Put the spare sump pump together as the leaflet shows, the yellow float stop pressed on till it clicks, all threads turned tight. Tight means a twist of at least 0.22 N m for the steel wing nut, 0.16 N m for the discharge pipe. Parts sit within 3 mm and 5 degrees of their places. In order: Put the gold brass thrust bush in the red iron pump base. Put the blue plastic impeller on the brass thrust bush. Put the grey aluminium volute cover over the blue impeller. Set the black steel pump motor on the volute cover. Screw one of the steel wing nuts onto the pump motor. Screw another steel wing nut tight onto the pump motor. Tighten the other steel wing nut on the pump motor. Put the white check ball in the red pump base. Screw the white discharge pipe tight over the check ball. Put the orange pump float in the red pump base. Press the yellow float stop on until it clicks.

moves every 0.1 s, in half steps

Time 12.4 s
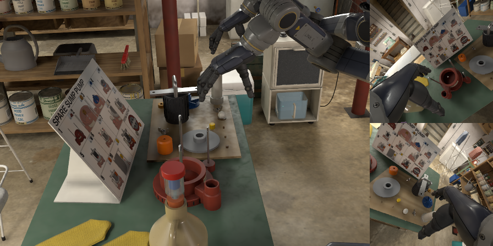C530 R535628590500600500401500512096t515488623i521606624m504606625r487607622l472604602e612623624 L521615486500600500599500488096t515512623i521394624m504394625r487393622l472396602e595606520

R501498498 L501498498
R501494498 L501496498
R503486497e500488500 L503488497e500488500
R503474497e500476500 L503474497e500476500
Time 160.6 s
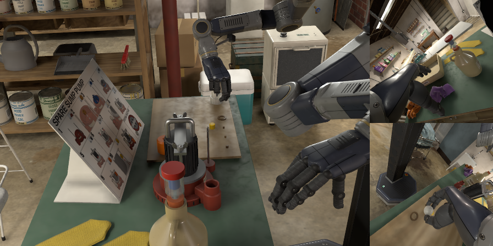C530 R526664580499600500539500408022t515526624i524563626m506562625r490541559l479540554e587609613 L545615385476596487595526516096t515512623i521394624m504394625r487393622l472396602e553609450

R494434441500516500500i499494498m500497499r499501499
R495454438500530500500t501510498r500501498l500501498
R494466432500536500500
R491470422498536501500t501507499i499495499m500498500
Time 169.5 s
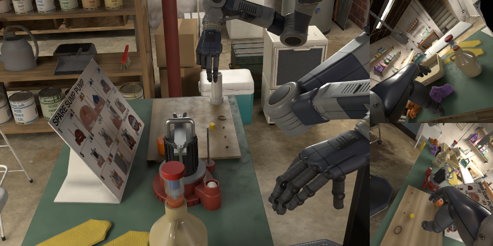C530 R520641574500600499481499402059t515510624i523584626m506584626r490540566l479539560e592617606 L545616385476596487595526516096t515512623i521394624m504394625r487393622l472396602e553609450

R512516607502472499500
R512518607500472500500
R511518606501470502500
R512520603503468501500e481450538
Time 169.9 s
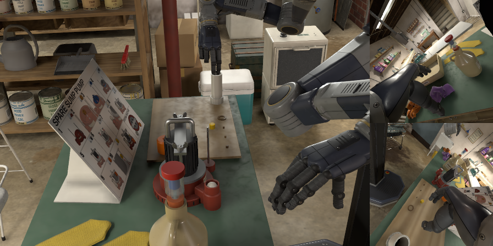C530 R522645598500600499503499400059t515510624i523584626m506584626r490540566l479539560e590609613 L545615385476596487595526516096t515512623i521394624m504394625r487393622l472396602e553609450

R511524597502472499500e481440543
R511530590500480500500e480450532
R508534563501488502500e483476515
R505538529
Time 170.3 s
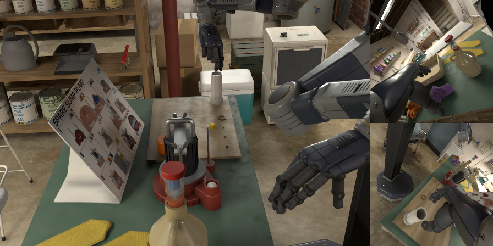C530 R524651617500600499519499402059t515510624i523584626m506584626r490540566l479539560e586600619 L545615385476596487595526516096t515512623i521394624m504394625r487393622l472396602e553609450

R503530505
R503512496
hold
hold
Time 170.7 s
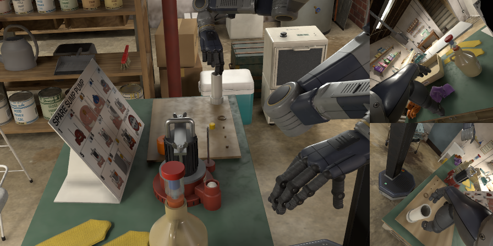C530 R524655618500600499519500402059t515510624i523584626m506584626r490540566l479539560e586601619 L545615385476596487595526516096t515512623i521394624m504394625r487393622l472396602e553609450

hold
hold
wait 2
R503498496
hold
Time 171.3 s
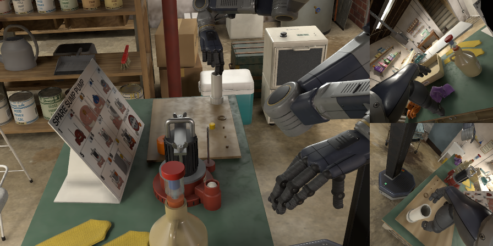C530 R524655618500600500519500402059t515510624i523584626m506584626r490540566l479539560e586601619 L545615385476596487595526516096t515512623i521394624m504394625r487393622l472396602e553609450

hold
R502500499
R504516498502500499500
R505530497
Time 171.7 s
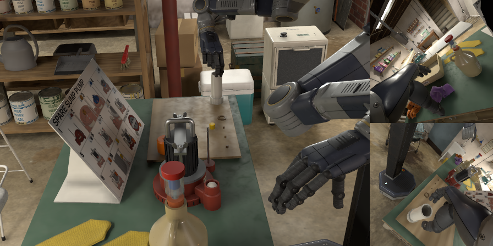C530 R524658618500600500519500402059t515510624i523584626m506584626r490540566l479539560e586601618 L545615385476596487595526516096t515512623i521394624m504394625r487393622l472396602e553609450

R505536497
R503532496
R503518496
hold
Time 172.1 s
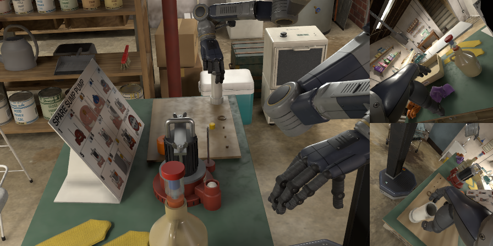C530 R524663617500600500519500402059t515510624i523584626m506584626r490540566l479539560e585604617 L545615385476596487595526516096t515512623i521394624m504394625r487393622l472396602e553609450

hold
R502498499
Rt500506500i500497500m500495500
hold
Rt500506500i500497500m500495500
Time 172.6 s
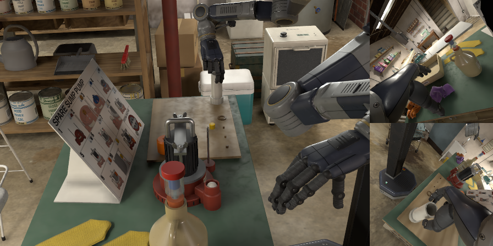C530 R524663617500600500519500402051t515514625i523581626m506580626r490540566l479539560e585604617 L545615385476596487595526516096t515512623i521394624m504394625r487393622l472396602e553609450

Rt500504500i500495500m500494500
Rt500504500m500494500
Rt500504500i500495500m500494500
Rt500504500i500494500m500494500
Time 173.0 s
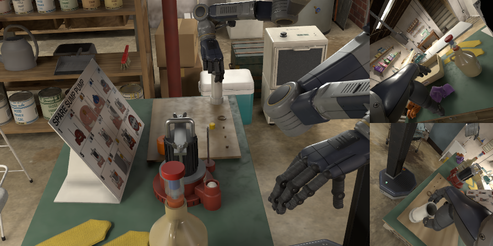C530 R524663617500600500519500402041t515519625i523576626m506573626r490540566l479539560e585604617 L545615385476596487595526516096t515512623i521394624m504394625r487393622l472396602e553609450

Rt500504500i500494500m500494500
Rt500499500i500493500m500499500
Ri500493499
Rt500507499i500497499m500496499
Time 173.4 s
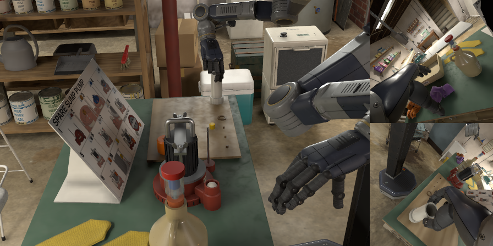C530 R524663617500600500519500402038t515517625i524569626m506571626r490540566l479539560e585604617 L545615385476596487595526516096t515512623i521394624m504394625r487393622l472396602e553609450

Rt501517497i500495498m500492497r500500498l500500498
Rm500493498r500500497
Rt501516497i499493499m500493498l501500497
Rt501517497i499492499m500492498r500500497
Rr500500497l501501497
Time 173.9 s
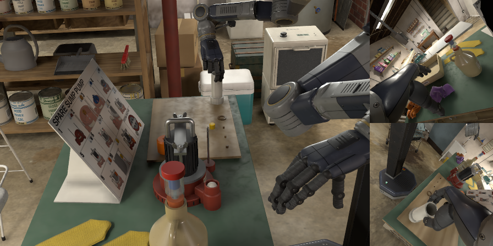C530 R524663617500600500519500402035t515520624i524571626m507570626r491540563l479539557e585604617 L545615385476596487595526516096t515512623i521394624m504394625r487393622l472396602e553609450

Ri499492498m499491497
R502494499t502518496i498491498r499500497l500500498
R502478499l500500498
R503454496t502519496r500501497l500500498
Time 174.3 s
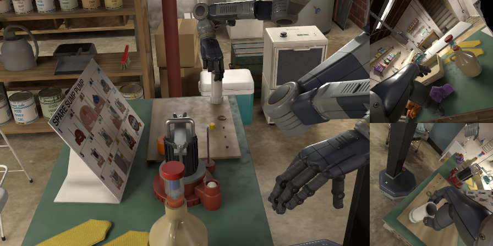C530 R524662617500600500519500402035t515520624i523571626m506569625r490540559l479540554e586603617 L545615385476596487595526516096t515512623i521394624m504394625r487393622l472396602e553609450

R506430488m500491497l500501498e511480514
R507418474500498500500t502520495i499490497m500490496r500501498e515468522
R513434445500490500500t502522494i499489497m500489496r499501499l500501499e519464522
R519460415500480500500r499501499l500501499e518460523
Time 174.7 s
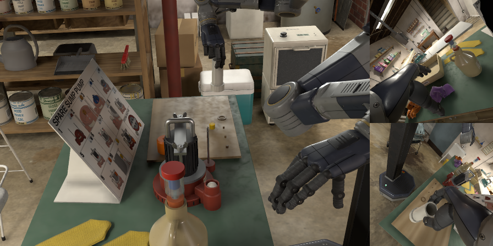C530 R526647611500600501523501403034t516520624i523570625m506569625r490541557l479541552e589597621 L545615385476596487595526516096t515512623i521394624m504394625r487393622l472396602e553609450

R522480398497478499500e510472515
R525490395497478499500r500502499l500501499e504496503
R525492395498480501500e495512494
R522492394498480501500e487518491
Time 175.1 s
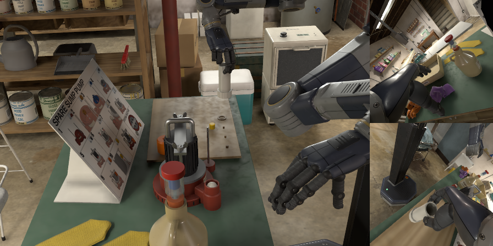C530 R530644589500600500538500408034t516520624i524571625m506569625r490543556l478542551e591595622 L545616385476596487595526516096t515512623i521394624m504394625r487393622l472396602e553609450

R522494394500480500500e475518490
R520494395500480500500e465516488
R516492395497478499500e451514486
R511492395497478499500e440514482
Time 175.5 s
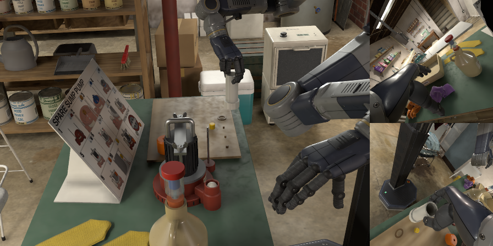C530 R534643566500600500553500415034t516520624i524571625m506569625r490543556l478542551e583598620 L545615385476596487595526516096t515512623i521394624m504394625r487393622l472396602e553609450

R507492395500478500500e429514477
R502492394500478500500e417512471
R496492395498480501500t501522495e408508462
R491492395498480501500e405504451
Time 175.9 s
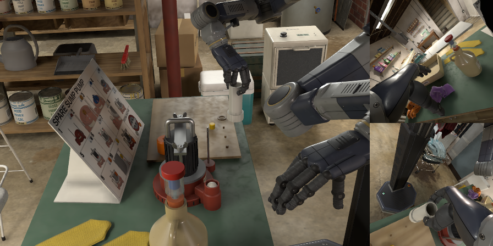C530 R534641543501600501566500425034t516520624i524571625m506569625r490543556l478542551e565601614 L545616385476596487595526516096t515512623i521394624m504394625r487393622l472396602e553609450

R487492395498478501500e401498439
R483494397498478501500e402494430
R477492398498480501500e406490421
R472492400498480501500e411484412
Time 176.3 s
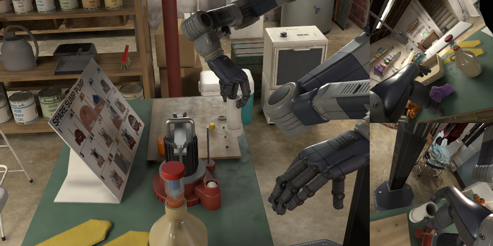C530 R529640520501600500577500436034t515520624i524570625m506569625r490543556l478542551e544599599 L545616385476596487595526516096t515512623i521394624m504394625r487393622l472396602e553609450

R467492400498480501500e419478406
R465492401498478501500e429474399
R465492404498478501500e439472392
R465494404499480503500e450470388
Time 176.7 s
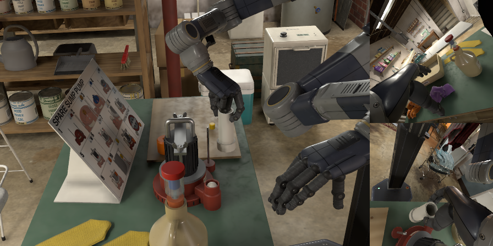C530 R521639498501600500587499450034t515520624i524570625m506569625r490543556l478542551e528594577 L545616385476596487595526516096t515512623i521394624m504394625r487393622l472396602e553609450

R463492405499480503500e460466381
R464494407498480501500e471464376
R466506412498480501500e485466378
R471516425498484501500
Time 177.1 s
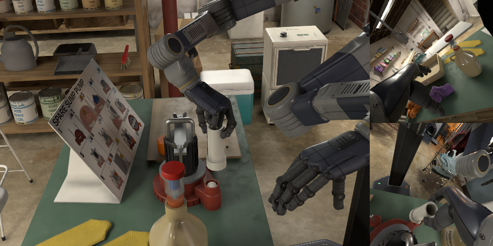C530 R513639477501600500593499464034t515520624i524570625m506569625r490543556l478542551e521587550 L545616385476596487595526516096t515512623i521394624m504394625r487393622l472396602e553609450

R482528458499490503500
R495534489
R500524504
Rt500522495
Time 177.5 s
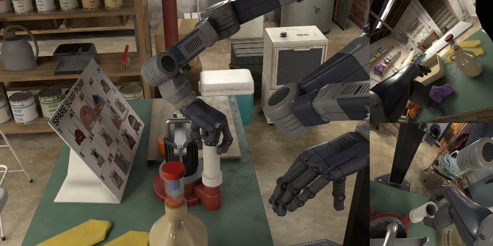C530 R510645471500600500595500468034t515520624i524570625m506569625r490543556l478542551e523587541 L545616384476596487595526516096t515512623i521394624m504394625r487393622l472396602e553609450

hold
hold
hold
hold
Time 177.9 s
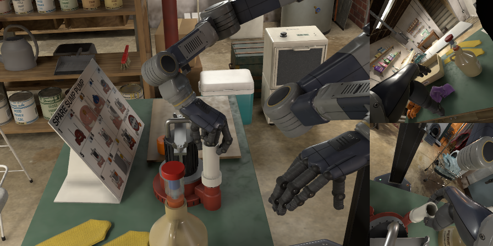C530 R510645471500600500595500468034t514520624i524570625m506569625r490543556l478542551e523587541 L545616384476596487595526516096t515512623i521394624m504394625r487393622l472396602e553609450

hold
R503498507
hold
hold
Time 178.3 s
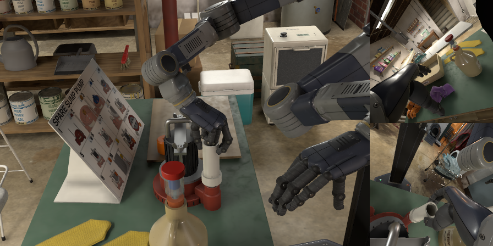C530 R510645472500600500595500468034t514520624i524570625m506569625r490543556l478542551e523587541 L545616384476596487595526516096t515512623i521394624m504394625r487393622l472396602e553609450

hold
hold
R504502503
R504506503t503522495m501490497
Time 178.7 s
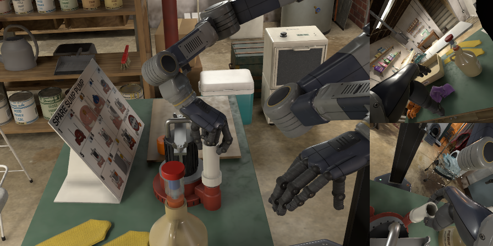C530 R510645472500600500595500468034t514520624i524570625m506569625r490543556l478542551e523587541 L545616384476596487595526516096t515512623i521394624m504394625r487393622l472396602e553609450

R502510504
R502510504
R504510503
R504510503
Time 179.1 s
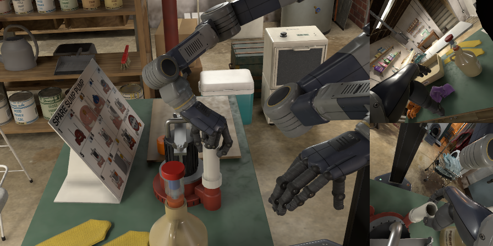C530 R510647472500600500595500468034t515520624i524570625m507569625r490543556l478542551e523588541 L545616384476596487595526516096t515512623i521394624m504394625r487393622l472396602e553609450

R502512504
R501498502
hold
hold
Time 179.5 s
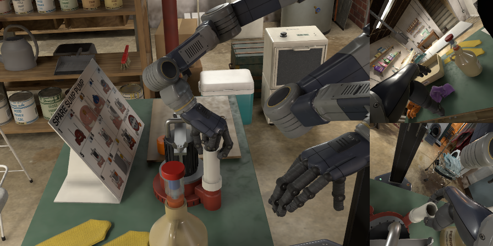C530 R510648471500600500595500468035t514521624i524571625m507570626r490543556l478542551e523588541 L545616384476596487595526516096t515512623i521394624m504394625r487393622l472396602e553609450

hold
hold
hold
R502488504
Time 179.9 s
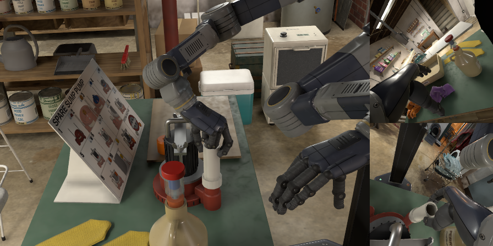C530 R510647472500600500595500468035t515521624i524571625m507570626r490543556l478542551e523588541 L545615385475596487595526516096t515512623i521394624m504394625r487393622l472396602e553609450

R502480504
R502484504
hold
hold
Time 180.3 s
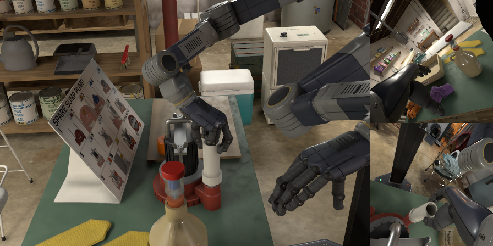C530 R510645472500600500595500468035t515521624i524571625m507570626r490543556l478542551e523587542 L545616384476596487595526516096t515512623i521394624m504394625r487393622l472396602e553609450

hold
R503500501
R502504499
R501508497t503522494
R503510496
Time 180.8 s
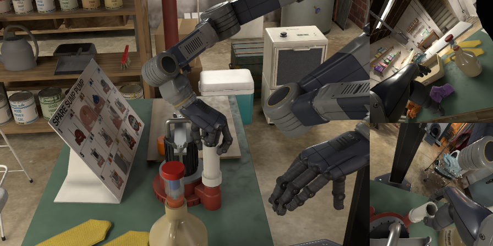C530 R510646472500600500595500467035t515521624i524571625m507570626r490543556l478542551e523588541 L545616384476596487595526516096t515512623i521394624m504394625r487393622l472396602e553609450

R504510498
R503508501
R501508502t502522495m499488496
R502508504
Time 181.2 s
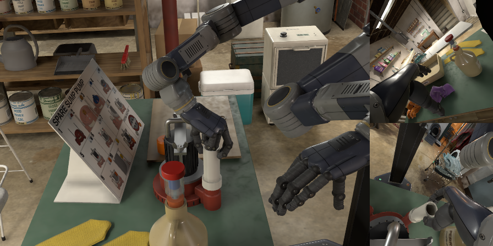C530 R510648471500600500595500468034t516521624i524571625m507570626r490543556l478542551e524588540 L545616384476596487595526516096t515512623i521394624m504394625r487393622l472396602e553609450

R504504503
hold
hold
R502504504500544500500
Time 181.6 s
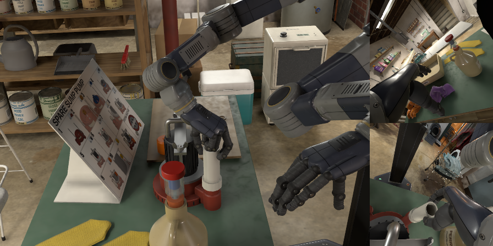C530 R510648471500600500593500464034t516520624i524570625m506569625r490543556l478542551e524589540 L545616384476596487595526516096t515512623i521394624m504394625r487393622l472396602e553609450

R500504504500590500500e502538601
R501504506500608500500
R501504506500608500500
R500504504500604500500e527532587
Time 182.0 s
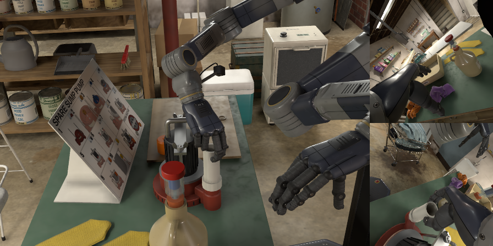C530 R510649471500600500541501409034t515521624i524570625m506569625r490543556l478542551e526597562 L545616385476596487595526516096t515512623i521394624m504394625r487393622l472396602e553609450

R503504505500600500500e534538566
R503504505500596500500
R503504505500592500500e534542524
R504504505500590500500
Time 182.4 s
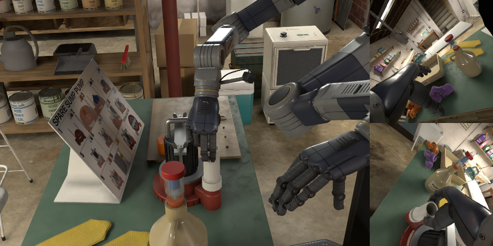C530 R510649472500600500472501404034t515521624i524571625m506569625r490543556l478542551e533605572 L545616385476596487595526516096t515512623i521394624m504394625r487393622l472396602e553609450

R504502503498592501500
R504502503500594500500
R504504503500600500500
R504504503501596502500t502516496i499492498m500492497e515524435
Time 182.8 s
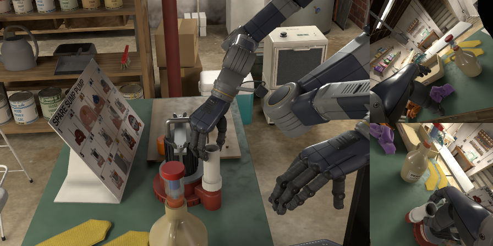C530 R510649472500600499416500446034t515521624i524571625m506569625r490543556l478542551e540614565 L545615385476596487595526516096t515512623i521394624m504394625r487393622l472396602e553609450

R503504501501560502500t500505499i500498499m500498499
R503504501t500499500i500501500m500501500
Rt501498500i500503500m500502500
R504502503500498500500t501497500i500504500m500503500
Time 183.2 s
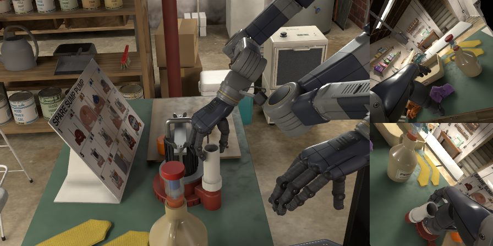C530 R510649472500600500408500460039t515518624i524573625m506571625r490543556l478542551e540615560 L545616385476596487595526516096t515512623i521394624m504394625r487393622l472396602e553609450

R503500501500488500500t501496500i500505500m500505500
R503498501500470500500t500497500i500504500m500507500r500499502l500499501
R503498501500436500500t500499500m500505500r500498506l501498505
R503498501500410500500r500499504l500498504e480468559
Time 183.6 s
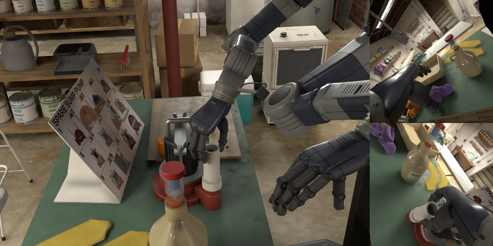C530 R510649472500600501427501431047t515515624i524577625m506578625r490541560l478540554e540614565 L545616384476596487595526516096t515512623i521394624m504394625r487393622l472396602e553609450

R500498504498402501500i500501500r500497504l501498506
R500498504499404498500r500499505
R501498502499408498500l501500504
R502498499497410499500l500500502
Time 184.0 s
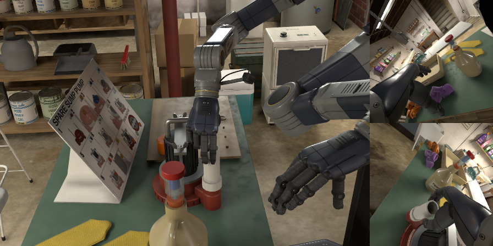C530 R510650472500600501489501401048t515515624i524578625m506578625r490540565l479539559e533604572 L545616385476596487595526516096t515512623i521394624m504394625r487393622l472396602e553608450

R502498499497410499500r500500502
R502496499497406499500r500500501
R504496500497402499500
R503498501500398500500
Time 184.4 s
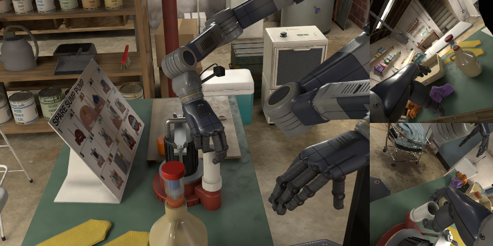C530 R510649472500600500557500418048t515515624i524578625m506578625r490540566l478539559e527598562 L545616385476596487595526516096t515512623i521394624m504394625r487393622l472396602e553609450

R503498501500396500500t500505500i500496500m500495500
R504498498500394500500e484446381
R504498500498406501500t500505500i500496500m500495500
R503496501500446500500t500504500i500496500m500495500
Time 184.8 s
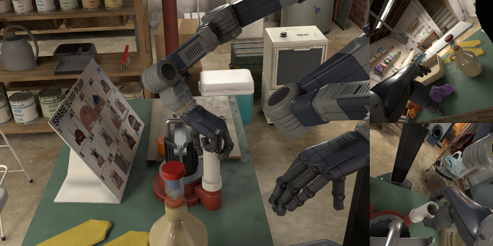C530 R510649472500600499597500475039t515519624i524574625m506573625r490540566l478539559e524589540 L545616384476596487595526516096t515512623i521394624m504394625r487393622l472396602e553609450

Rt500499500i500496500m500495500
Ri500501500m500495500
R501500506498504501500t500507499i499499500m500498499
R500500504500514500500t501515497i499495499m500494497r500500497l501501498
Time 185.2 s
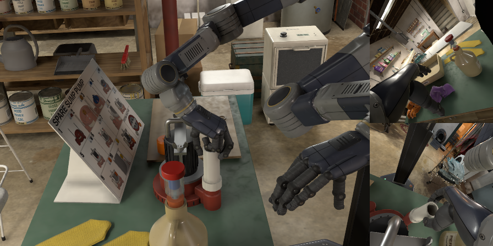C530 R510649472500600499597500475037t515520624i524573625m506571626r490540566l478539559e524588537 L545616384476596487595526516096t515512623i521394624m504394625r487393622l472396602e553609450

R499500503500534500500t501521495i499491498m500491496
R502500504501566502500t502515497i499493499m500491497r500500497l501501497e498528579
R502500504501594502500r500500497
R500500504500606500500t501516497i499492499m499491497r500500497l500500498e517542609
